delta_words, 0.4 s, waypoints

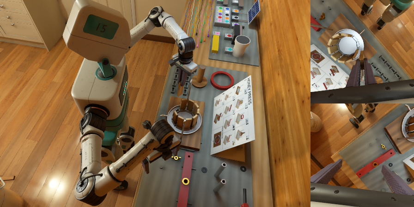R 24 859 324, 0 100 0, 84 0 54, 128. L 145 884 780, 0 100 0, -68 0 74, 11. Base. Camera 1178, 0 81 59, 100 0 0

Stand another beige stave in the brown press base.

R away 1 ccw 1 L left 10 down 40 near 40 tipaway 0 close 11 B500500500
